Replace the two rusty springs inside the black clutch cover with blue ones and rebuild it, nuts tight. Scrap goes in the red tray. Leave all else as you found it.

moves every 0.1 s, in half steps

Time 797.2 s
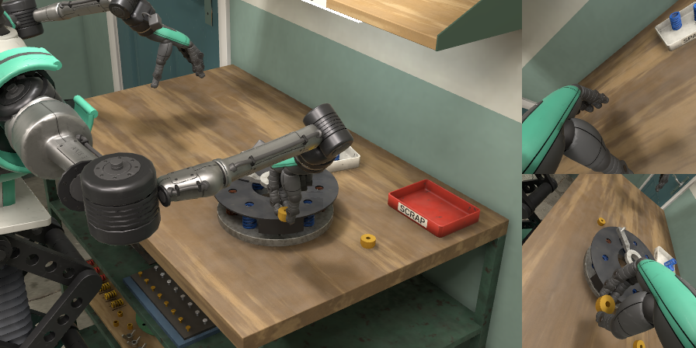C529 R512670526500600500471500596018t515530624i524563625m505563625r490543556l478542551e455625461 L453663659500600500416500446096t515512623i521394624m504394625r487393622l472396602e359636685

R502530477499594498500
R501532483499594498500
R499534487499594498500
R499534490500594500500e432526477
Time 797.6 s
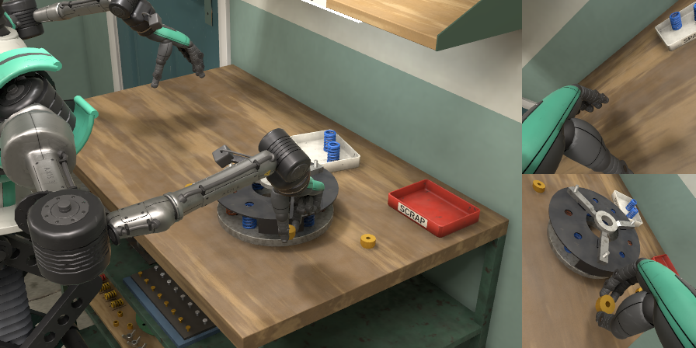C529 R512677523500600500535500594018t515530624i524563625m505563625r490543556l478542551e439634453 L453663659500600500416500446096t515512623i521394624m504394625r487393622l472396602e359637685

R501536492499594498500e442516482
R500536494499594498500e458506489
R499536496499596498500e476498494
R499538496499596498500e494500500
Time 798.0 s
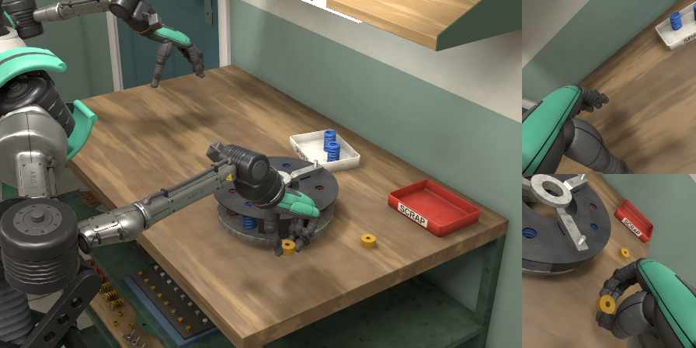C529 R512684521500600500585500553018t515530624i524563625m505563625r490543556l478542551e430636451 L453663659500600500416500446096t515512623i521394624m504394625r487393622l472396602e359636685

R500540497497596500500e517502504
R502536499499594498500
R502538499499568498500
R500540497499534498500e533474508
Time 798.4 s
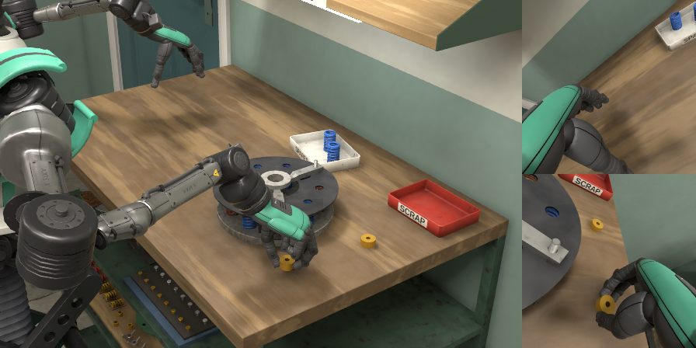C529 R512692521501600501600499502018t515530624i524563625m505563625r490543556l478542551e435636452 L453663659500600500416500446096t515512623i521394624m504394625r487393622l472396602e359637685

R500530497
R499514498
hold
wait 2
Lm500503500
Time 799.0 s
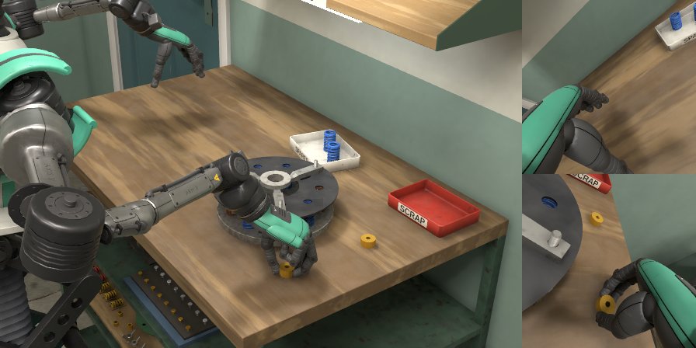C529 R512695521501600500600499500018t515530624i524563625m505563625r490543556l478542551e437633452 L453663659500600500416500446096t515512623i521394624m504394625r487393622l472396602e359637685

Li498500500m500520498r500513502l500503502
Li496500500m500547483r500540494l502524507
Li495500500m502556459r502561468l506556494
Lm502540454r503551450l507561465
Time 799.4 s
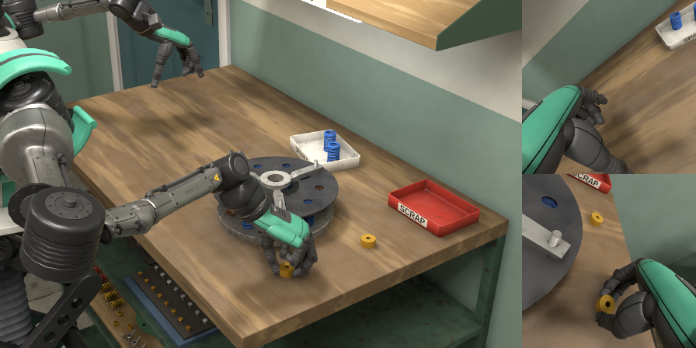C529 R512695521501600500600499500018t515530624i524563625m505563625r490543556l478542551e437633452 L453663659500600500416500446080t515512623i517394624m504441608r487435614l474424609e359637685

Li498500500m502516467r502525452l504538454
Lr501505474l502510464
Lm500500496l500500488
R500504500t501521493m500491496 Lt500499500i500501500r500500498l501499495
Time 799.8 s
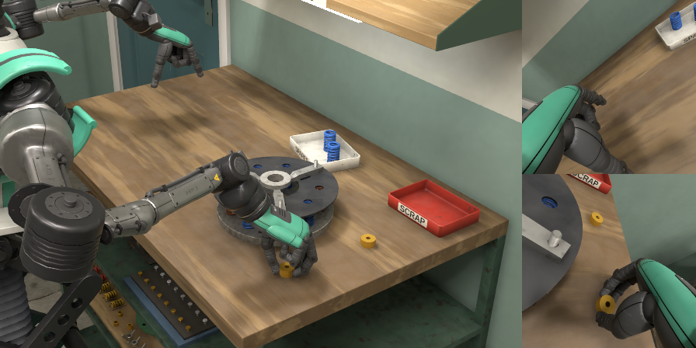C529 R512695521501600500600499500018t515530624i524563625m505563625r490543556l478542551e437633452 L453663659500600500416500446072t515512623i516395624m506457575r490460567l478462562e359637685

R500502500t500510498i499495499m501496499 L512502489496502498500t500495501i500504501r500500499
Rt500499500i500501500m500501500 L529504472489506494500t500495501i500504501
R500498500i500501500 L547508454482512489500t500494502i500506502l500500499
R500496500t500499500i500502500m500501500 L559510440477516486500t500485503i500516503m500500498r500500498l500500498
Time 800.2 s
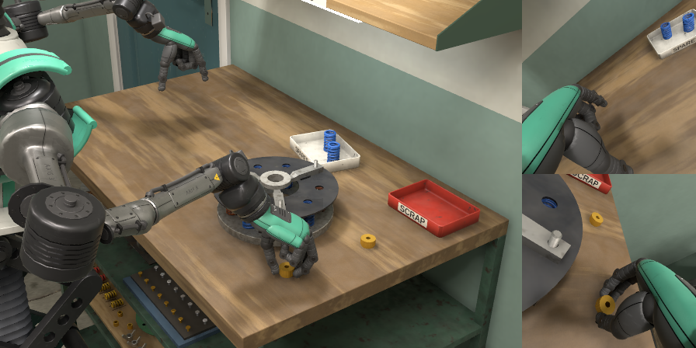C529 R512695521501600500600499500022t515528625i524564625m505564625r490543556l478542551e437633452 L458663653504600493414500449064t515507624i516399625m506456575r490460566l479461560e363639685

R500492500t500499500i500502500m500502500 L570514431473520484500t500497501i500504501m500500499r500499500l500500499
R500486500t500497500i500504500m500504500 L578516422469522482500t500483502i500516502m500500498r500500499l500500499e547528480
R500470500508500501500t500491500i500509500m500510500r500500503l500498504 L584518416464524483500t501467498i501531498m500500497r500500497l501500498
R500454497520498501500t500487500i500514500m500514500r500499504l500499503e462516490 L585516415463524485500t502455494i503545494r500500497
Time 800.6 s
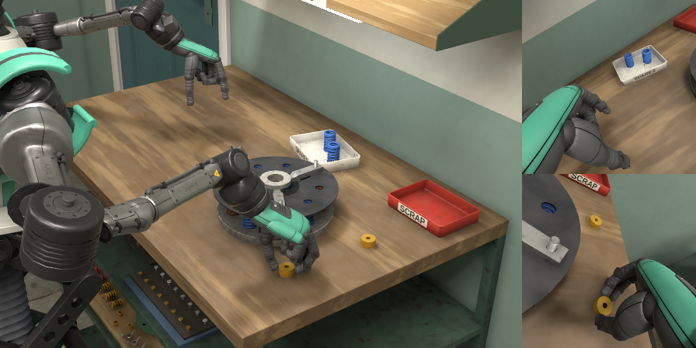C529 R512692521500600502600500500030t515524625i524569626m505569625r490543557l478541552e436633452 L473666637511595472407500463034t515487627i516420628m506456572r490460565l479461558e372644681

R500438500535496501500t500485500i500515500m501515500r500498507l501498506e441532488 L585518415464522486500t502467493i503532493m500500497r500500497l501499497
R498426504549496502500r500499504l501500503e431536488 L586518417464522486500t499504500i498496500m500500502r500500502l500500502
R496424522564496503500r500501503l500500503e439534494 L586518417463522488500t498517502i497481502m500500504r500500502l500500502
R491438545568496505500r500500502l500500502e453536498 L585518418462522490500t498522502i497477502m500500502r500499503
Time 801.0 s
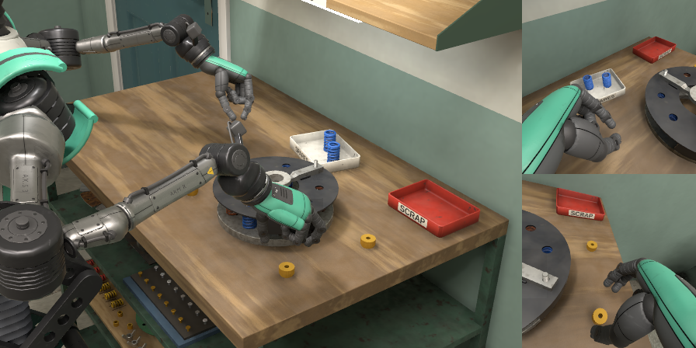C529 R512678524499595533600500503059t514510625i524584626m506584625r490541563l478540557e424639450 L490670619511584447402499478008t515470624i516437625m506456572r490460564l479461558e385652673

R490464562566496503500 L580518425465520491500t500519500i499480500m500500502r500500502l500500501
R488492569562496504500 L573518434469518492500t500519500i500482500l500500501
R491518556549498505500r500500502l500500501 L551528452475514495500t500519500i500482500
R492534536535498504500r500500502e487522503 L529538472482510497500t500517500i500484500
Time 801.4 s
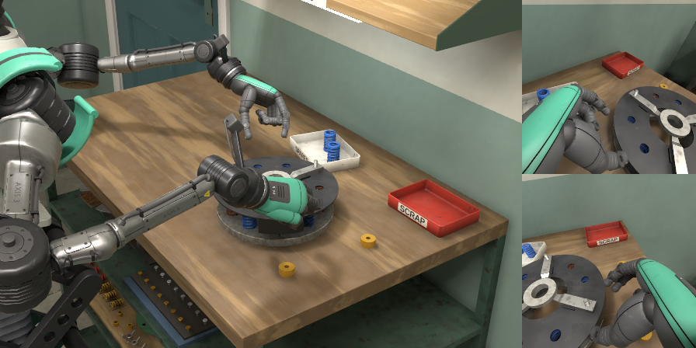C529 R510674537496573568600500506060t515509625i524584626m506584625r490541565l478540558e420644451 L504673605506570429400500492043t515493625i515413626m506456574r490460566l479461559e397657661

R495530515520500501500r500499501 L511534491
R497516505l501499501 L503518497
hold
hold
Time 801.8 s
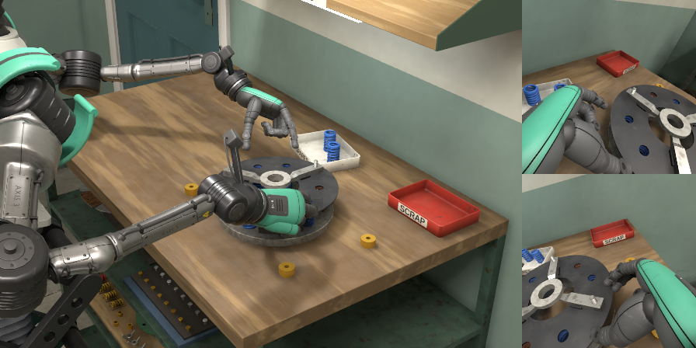C529 R509677539496567574600500506060t515509625i524584626m506584625r490540566l479539560e418646451 L505677603505567426400500494060t515504625i515402625m506456574r490460566l479461560e398660658

hold
Ri499501500
Rt500497500i498505501m499493498
Rt501490500i496512500m499474485
Rt500483499i493517499m499464467
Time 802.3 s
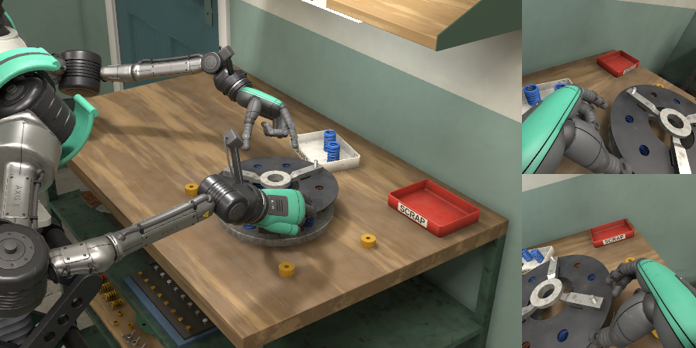C529 R509677539496567574600500506061t515503625i521593626m505566617r490540566l479539560e418646451 L505677603505567426400500494060t515504625i515402625m506456574r490460566l479461560e398660658

Rt500482498i493516497m500471459
Rt500488498m501485465
hold
Rm501499492
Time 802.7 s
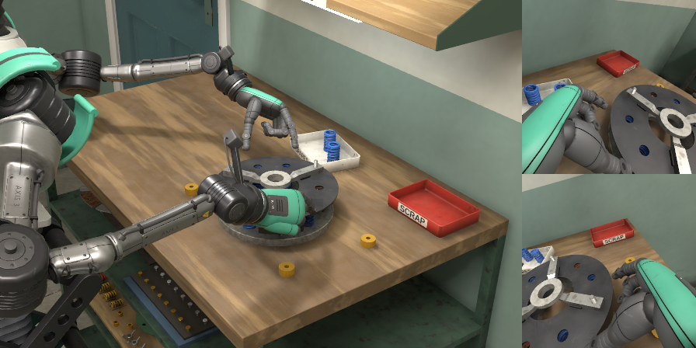C529 R509677539496567574600500506071t515488623i515606623m506543576r490540566l479539560e418646451 L505677603505567426400500494060t515504625i515402625m506456574r490460566l479461560e398660658

hold
Rm500500499
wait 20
R503512497t500502501i500494502 L496516495
R505524493t500505501i500492502 L495532491
R503534495 L495546491
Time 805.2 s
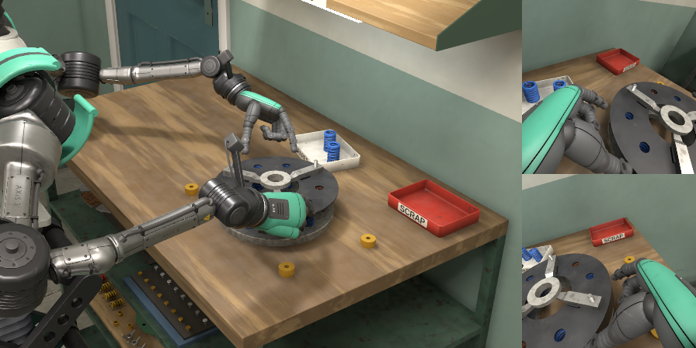C529 R510680539496567574600500506068t515489623i515601625m506544574r490540566l479539560e419646451 L505681603505567426400500494060t515504625i515402625m506456574r490460566l479461560e397661658

R502536499t500507501 L498544494
R498530507t500505502i500496501e513484497 L499536490
R498520515t500501500i499500500e520478496 L501524483
R497510521t500499500i500498500e524478497 L503510479
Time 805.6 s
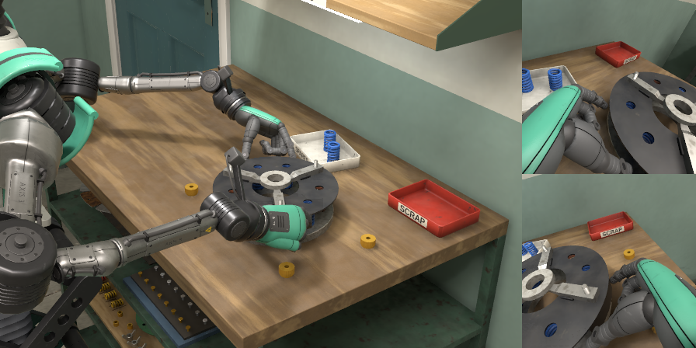C529 R510686540496567574600500506059t515496625i515596626m506544574r490540566l479539560e421644451 L504688601505567426400500494060t515504625i515402625m506456574r490460566l479461560e396664656

R499504520t500504501i500492501m500500498r500501499l500500498e520484499 L501504480
R499498517t500511503i501486502m500500497r500500497l500500497e518484500 L501498483
R498496513t500512502i500486501m500500497l501500497e513488499 L501496489
R497494508t502511502i501487501m500500497r500500497l501501497e509486498 L499494493
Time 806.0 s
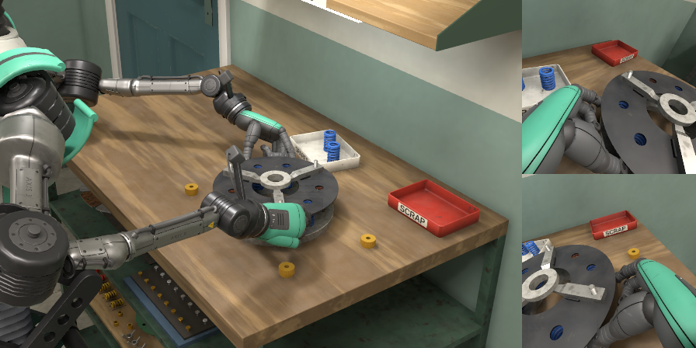C529 R510686543496567574600500506056t513497625i514593626m506544572r490540563l479539557e424641450 L505688597505567426400500493060t515504625i514402625m506456574r490460566l479461560e397664655

R497490508m500500497r500500497e507488499 L499488496
R498484507i502489501m500500497l500500498e507486499 L499482496
R498476507t505509501i502491501m500500497r500500497l500500498e503488497 L499474496i502500500
R497468505t506509502m500500497l500500498e502490499 L498468494
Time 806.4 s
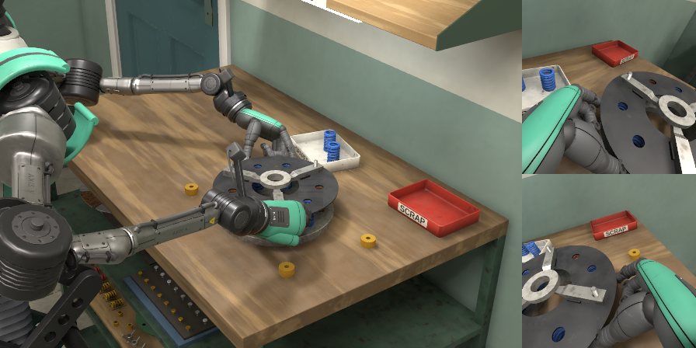C529 R510685543495567574600501506055t511498625i513591626m506544568r491540560l479539554e425638450 L505687597505567426400499493061t512505624i513401625m506456574r490460566l479461560e397664655

R495464507t507508502i502492501m500500497r500500497l500501498 L498464494t504499500i504501501
R495468507t508504501i502495501m500500497r499501498l500501498 L498466494
R497474505t508503501i502498501 L498472494t508498501i505504502
Ri502497501m500501498l500501499 L496480493t509498501i505506502
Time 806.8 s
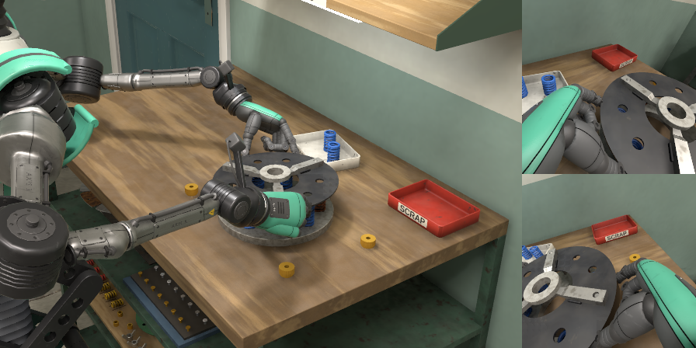C529 R510681543495567574600501506055t511498625i513592626m506544564r490541558l479541552e425637450 L505683597505567426400499493063t510506624i513398624m506456574r490460566l479461560e398663656

Rt508502501i502497501m500501500r500502499 Lt509497501
Rt508505501i502494501 L498486491t509496501i504507502
Rt508509502i502491501 Lt509496501i504507502
Rt508511502i502488501m500500499 Lt509496501
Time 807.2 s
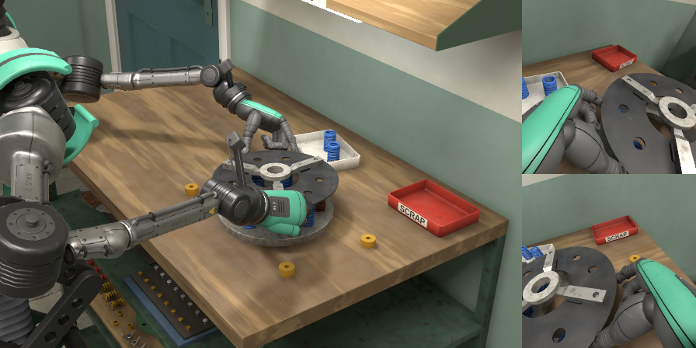C529 R510680543495567574600501506055t512498625i513592626m506545564r490542557l478541552e425637450 L505682598505567426400499493063t513506624i514400625m506456574r490460566l479461560e398662656

R495480507t508509502i502491501r500501499 L496480490t509495501i504507502
R498466507t508505501i502495501 L496464490t509495501
R498448507502500499500t508503501i502498501 L496442490t509495501e511474509
R497434505t507502501i502499501m500500501r500499501l500500501e494506500 L496428490t510495502i505508502
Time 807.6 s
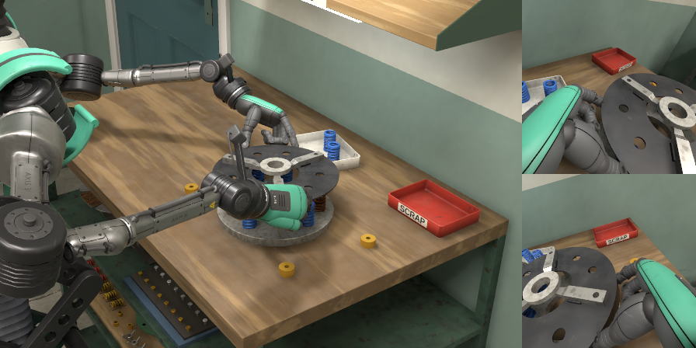C529 R510676543495567574600501506056t512497625i512592626m506545563r490543556l478541551e424637449 L505678598505567426400499493062t514506624i514401625m506456574r490460566l479461560e398661657

R487432519t506500500i502500500m500500503r500499502 L487428503502502499500t510494502
R474442544502500499500t507503501i502497500m500499504r500499503l501499502 L473440526
R457460572502498499500t509508502i503492501m500499502 L457456554
R447476591502496499500t510509502m500500499r499500500l501500500e542498509 L443472574500500500500t508493501i503508501
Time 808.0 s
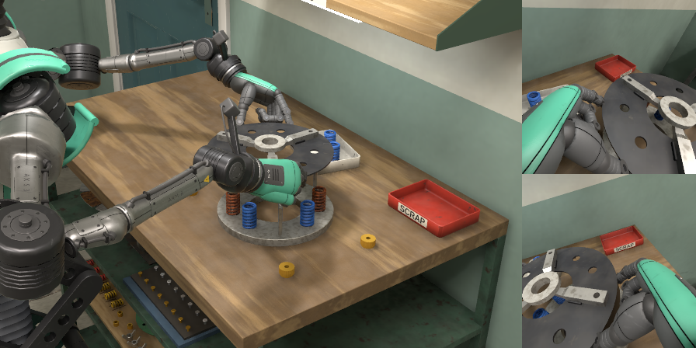C529 R506667550495566575600501506055t511497625i512591626m506544567r490542559l479540553e426637450 L501668604505568427400500493062t516506624i516402625m506456574r490460566l479461560e395657663

R445486598502492499500t509505502i502496501r500501498l500501499e558496515 L432484580500496500500t508492501
R449488600502488499500t508504501i502497501e575488522 L425488581499490498500t507492501
R452490600500484497500t507503500i502498500r500500499e590470530 L424490580499486498500i502507502
R455490600500484497500m500500501r500499501l500499501e598454536 L422488581499486498500
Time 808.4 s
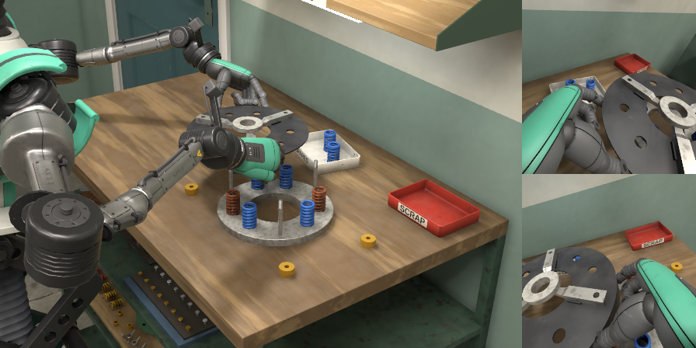C529 R497666569489566574599501513056t511497625i512592626m506544565r490543557l478541552e439634453 L488668622510568428401499485060t516505624i516402625m506456574r490460566l479461560e379658673

R452490600502484499500t507503501e603446548 L422490581500486500500
R452490600502484499500t506503501i502497501m500500502r500499502 L422490581500486500500i502507502
R452490603500484500500t505502501m500500502l501500502 L422490581499486498500
R453490602500484497500i502498500m500499503r500500502 L422490581499486498500t506493502e401470520
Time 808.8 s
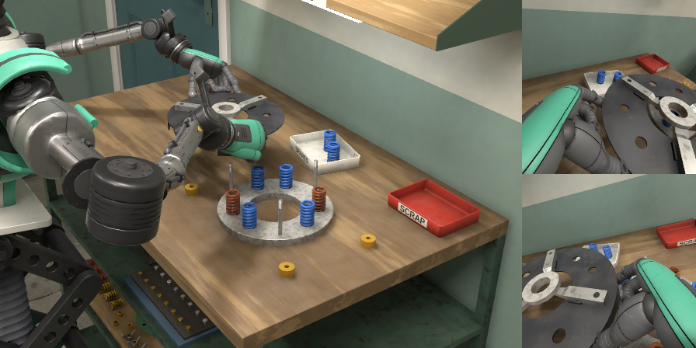C529 R489666588481566573597501524055t511498625i512592625m506544567r490541559l478540554e458625463 L474668640518568429403499474060t516504624i515402625m506456574r490460566l479461560e359656679

R453490602500484497500t505501500i503498500r500500502l501500502 L424490580500486500500e404462515
R453490602500484497500i503499500m500500502r500500502l500499502 L424490580500486500500e407456509
R453490602502484499500m500500502r500499502 L424490580500486500500
R452492603502482499500t504502501i503498501m500500502e560470612 L424490580500486500500
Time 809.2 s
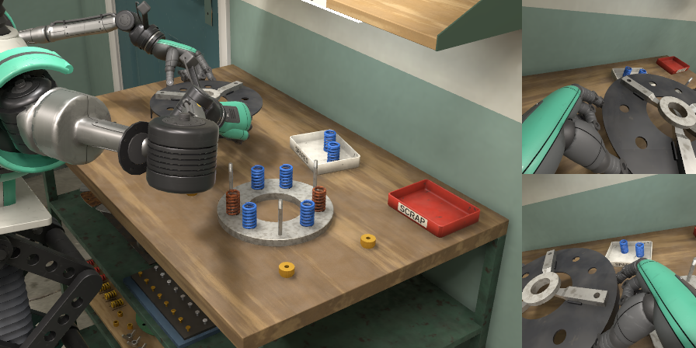C529 R480666608473566570594501535055t511498624i512592625m506544570r490541562l479540556e474618482 L459668658526568431407499464060t515504625i515402626m506456574r490460566l479461560e340647682

R451494602502486499500r500500501l500500501 L428492582500488497500
R449498600500490497500m500500501r500500501 L432500580500490497500
R452516585500494497500m500500501 L444518570500494500500t506494501
R463546558502496499500t506502500r500500501l501500501e520526578 L463548546i503505501
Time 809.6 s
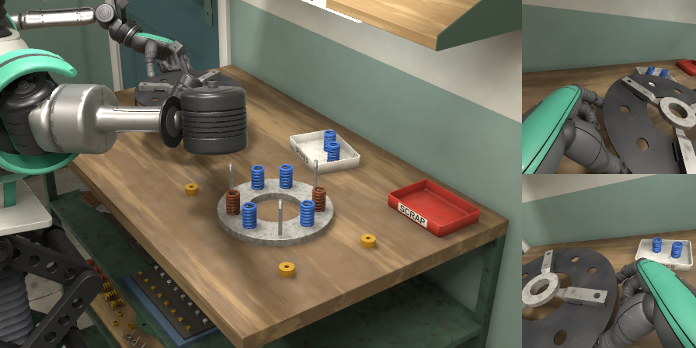C529 R471668627468566568591501542055t509498624i512592625m506543571r490541563l478539557e483617503 L447670675531568434410500457057t515502625i515404626m506456574r490460566l479461560e326638681

R478570530502498499500e511542552 L480570520t507496500
R489572512e505548527 L494574502i503504500
R494564502i503502501e502546517 L500566494t507497500i503503500
R496552501i502498500e501538510 L501552492t507498500i503501500
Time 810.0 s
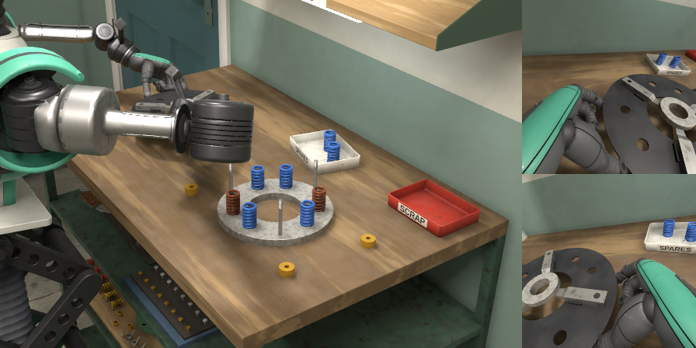C529 R469684630468566568591501542055t510498624i512593625m506543572r490541564l479539558e485626510 L444685678531568433410499457055t515501625i515406626m506456574r490460566l479461560e326642679

R496540501t505499501i502503501m500500501e499530508 L499540493
R496528501e500520506 L499528493t507500501i502500501
R497516503 L502518493i502499501
R497510503t506503501i503492500 L502512493t506500501
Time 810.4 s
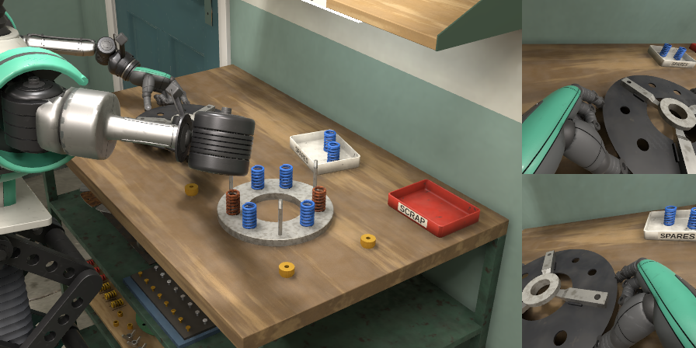C529 R469692630468566568591501542060t508496624i512598625m506543572r490541564l479539558e484631511 L444693678531568433410499457058t515503625i515404626m506456574r490460566l479461560e327646679

R497506503t506507501i503487500m500500499 L502506493t507500500
Rt506510502i502486501m500500497r500500498l500500498 Li503500500
Rt505507502i502494502r500500497 Li502501500
Rt505507501i502493501m500500497l500500498
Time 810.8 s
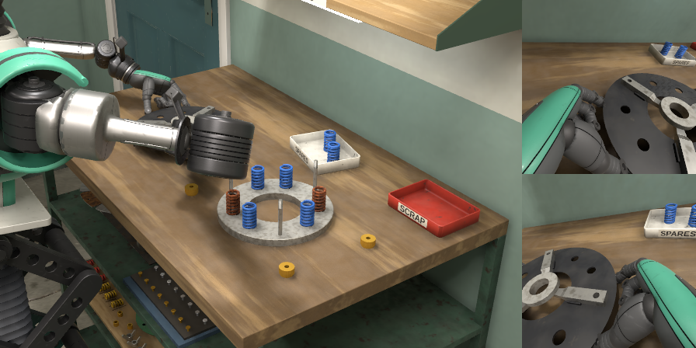C529 R469693630468566568591501542054t511498624i513591626m506543570r490541562l479539556e484632511 L444694678531568434410500457059t515503624i516403626m506456574r490460566l479461560e327647678

Rt504505501i502494500m500500497r500501498l500501498 Li501500500
Rt503504500i501496500m500500499 L502496496t507502500i500498500
R498498501499496498500t501501500i500500501m500500501r500500501l500500501 L500502497499496498500t507508499i500492498
R500502500499492498500t500499500i500502500 L499508498499494498500t507510498i501491498
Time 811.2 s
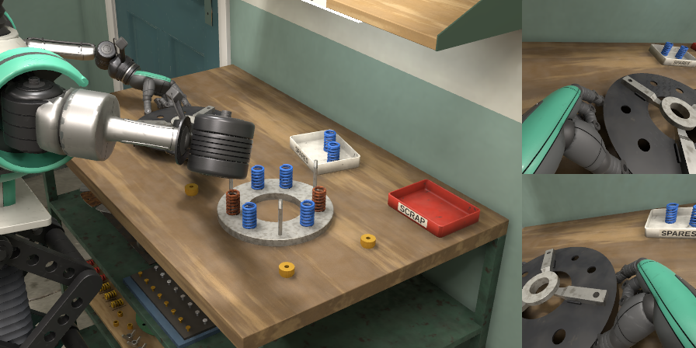C529 R468693630467566567590501544054t511499624i513592626m506543569r490541561l479540555e484632511 L444695678532567434410500456067t517509624i516398625m506456574r490460566l479461560e327647678

R502502496t499498501i500502501 L496508501499494498500t506509498i500493498
R505500490t499497500i500502500 L495502507t503505498i499498500
R508498485t499497500 L492496515t500503498
R511494480t501495499i501506499m500500501 L489492520t496499500
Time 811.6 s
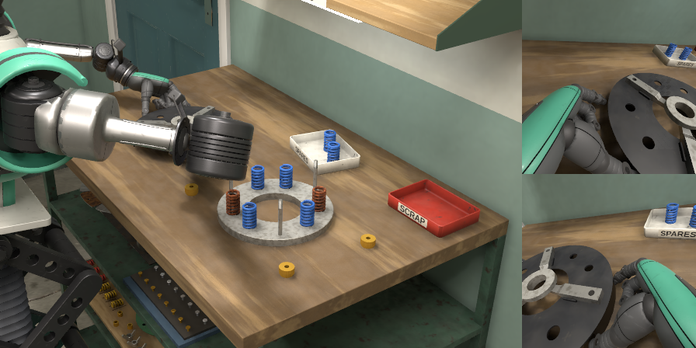C529 R470694628466567566589501545059t510495624i513595626m506544569r490541562l478540556e484632509 L443696680534567434411500455075t521516621i516394624m506456574r490460566l479461560e326647678

R511486480t503493499i501510499m500500503r500500502l500500502 L489486520t496498501i499500500
R510480481i501509498m500500504 L489480518t497497502
R508472488t503496499i501505499 L492472512t498498501
R505466493m500500502r500500502l500500501e501470489 L495466507t498499500
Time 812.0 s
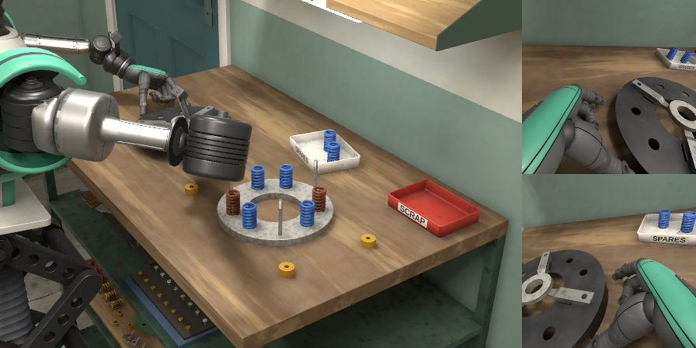C529 R471689625466567566589500545071t514489623i514605624m506543573r490541564l478540558e483629505 L441691683534567434411500455073t517513623i515394624m506456574r490460566l479461560e325644678

R502464499i501501500 L500464503
R502470499l501500501 L498468501
R500480500t501500500r500499501 L500480500
hold
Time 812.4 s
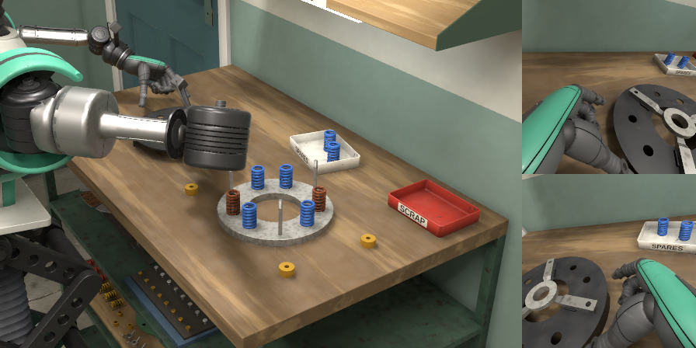C529 R471684625466567566589500545071t515488623i515605624m506543574r491540566l479540559e484625504 L441686684534567434411500454073t516513623i515394624m506456574r490460566l479461560e324641679

hold
hold
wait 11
R500476500492502494500t500510502i500490502 L497476497518498511500t500492502i500504502
R500450500482504489500t500515502i500485502 L495452494538496522500t500486502i500510502
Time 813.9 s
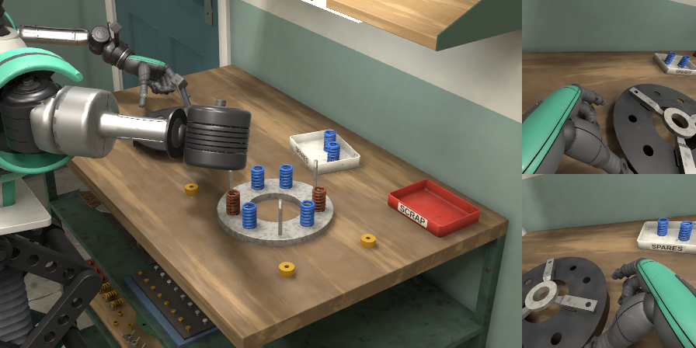C529 R472683625467568565589500545068t515490623i515603624m506543574r491540566l479540559e484623504 L441686683532570436411499454071t515511623i515395624m506456574r490460566l479461560e324640679

R498424491470506484500t500516501i500484501e497402527 L492430494553494528500t500485501i500511501
R496420477463506482500t500512500i500489500e487388525 L489430491557492532500i500513500e495470504
R496422456456508480500t500510500i500490500 L491430492559490534500i500511500e521496508
R496436435453508480500t500504500i500497500 L495434494557490535500i500512500e542522514
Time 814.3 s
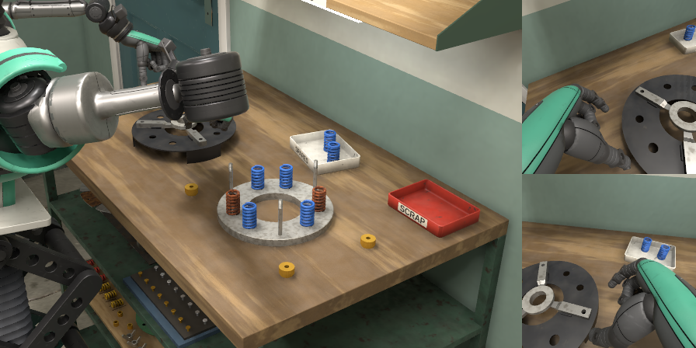C529 R471669620479585549591500541042t515508625i515585626m506543574r491540566l479540559e482604508 L438673683517594470414500450046t516495626i515411625m506456574r490460566l479461560e324632681

R497456418450508480500t500508500i500493500m500500499r499500499l500500499 L496440495552492532500t499499498i500506500
R497474412450508480500t500504500i500497500m500500501r499500500l500499501 L496450495543494528500t499493500i500505500
R497490415453508483500i500496500m500501500l500499500 L497470497524496519500t500495500
R497496423457508484500t500499500i499500500m500500501l500500501 Lt500496500
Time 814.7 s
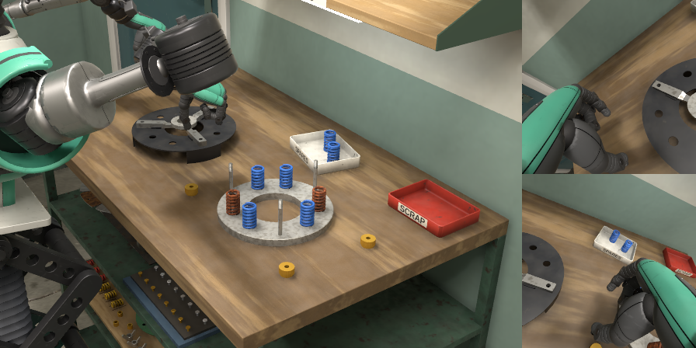C529 R471663602493598520594500535033t515514625i515580626m506544574r490540566l479539559e477592506 L437663684501600499416501445038t515491625i515419625m506456574r490460566l479461560e334637683

R497498436465506488500t499500500 Lt500497500
R496498450472504490500i500501500e488476505 Lt500500499i500501500
R498500470482502495500 Lt500495500i500506500m500500499r500500499l500500499
R499500487 Lt500499500i499500500m501500500r500499500l501500500
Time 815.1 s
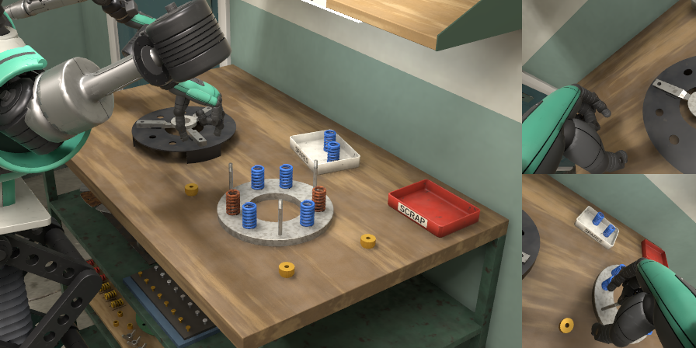C529 R470663591500600501595500532034t514513625i515580626m506543575r490540566l479539560e475588506 L437663684500600499416500445035t515489624i515421625m506456574r490460566l479461559e335637683

Lt500498500i500499500m501500500r500499500
Rt501500500 Li500497500m500500501r500500501l500500501
hold
B500496500
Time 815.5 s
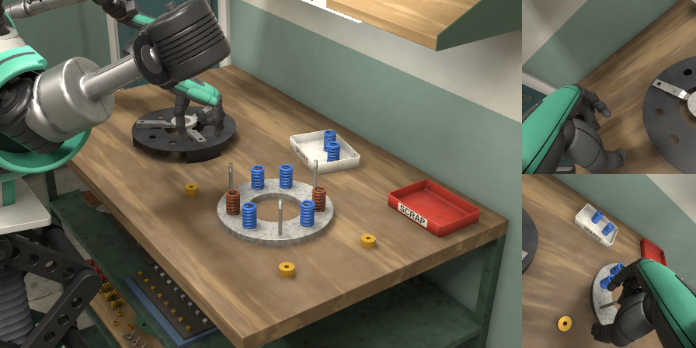C529 R471663591500600500595500532034t515513625i515580626m506543575r490540566l479539560e475588506 L437663684500600499416500445033t515487624i515420625m506456575r490460566l479461560e335637683

B500486500
R502500499 L503498497503500500500 B500471501
B500458502
B500449502
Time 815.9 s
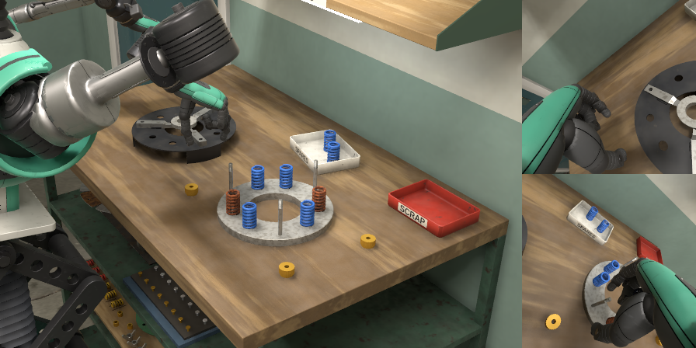C529 R475663584500600499595500532034t515513625i515580626m506543575r490540566l479539560e480587499 L441664677500600500416500445033t515487624i515420625m506456575r490460567l478461560e340638675

B499448501
B499454501
B500466501
B500482501
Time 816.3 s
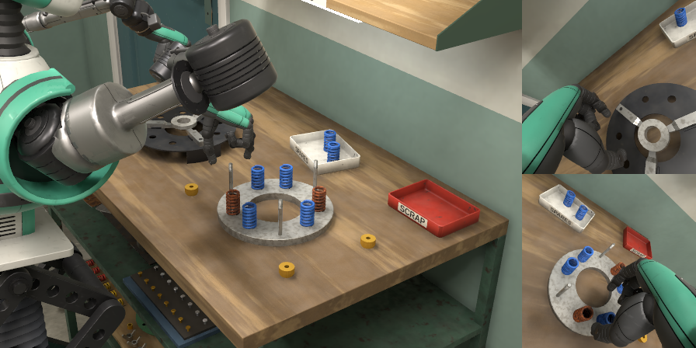C529 R486663566500600500595500532034t515513625i515580626m506543575r490540566l479539560e490588483 L452663659500600501417500445033t515487624i515420625m506456575r490460567l478461560e350638659

hold
hold
hold
hold
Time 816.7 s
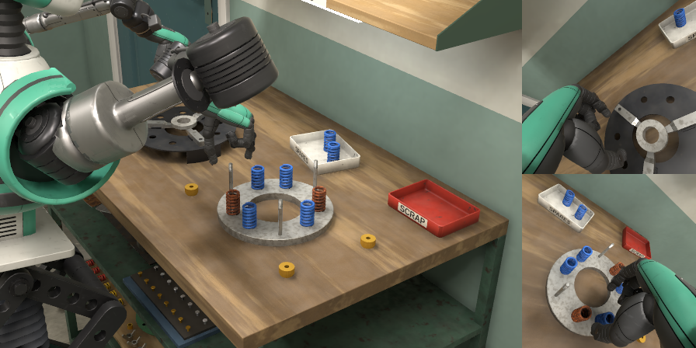C529 R486663567500600499595500533034t515513625i515580626m506543575r490540566l479539560e491588482 L452664660500600500417500445033t515487624i515420625m506456575r490460567l478461560e350638658

hold
L502498496
hold
hold
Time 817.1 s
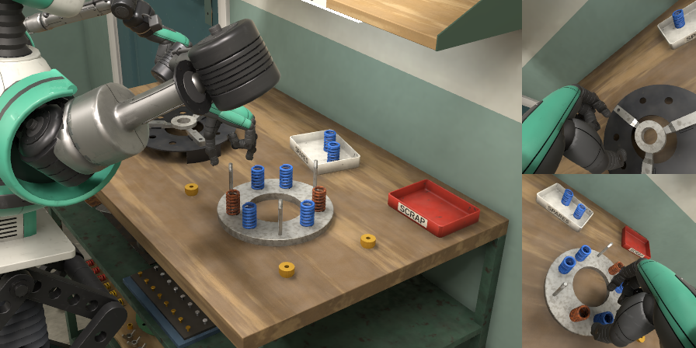C529 R487663566500600500595500532034t515513625i515580626m506543575r490540566l479539560e491588482 L452663659500600501417500445033t515487624i515420625m506456575r490460567l478461560e350638658

hold
hold
hold
Rt500497500i501504500m500500505
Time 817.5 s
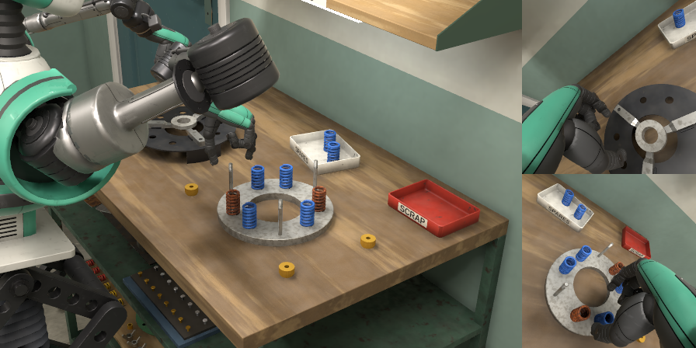C529 R486663566500600500595500532034t515513625i515580626m506543575r490540566l479539560e491588482 L452663659500600500417500445033t515487624i515420625m506456575r490460567l478461560e350638658

Rt500489501i503513501m499505523
Rt500481500i505518500m499528543
Rt500480498i506517499m500551544
Rt500485497i506510498m501557526
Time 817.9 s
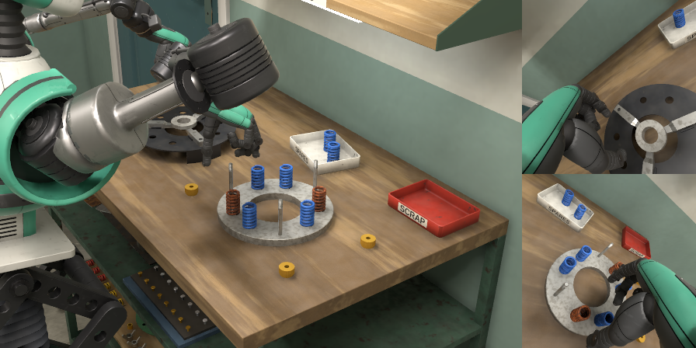C529 R486663566500600500595500532072t515496625i520598626m505568618r490540566l479539560e491588482 L452663659500600500417500445033t515487624i515420625m506456575r490460567l478461560e350638658

Rt500492498i504506499m502531509
Ri502504499m501517499
hold
Ri500501500
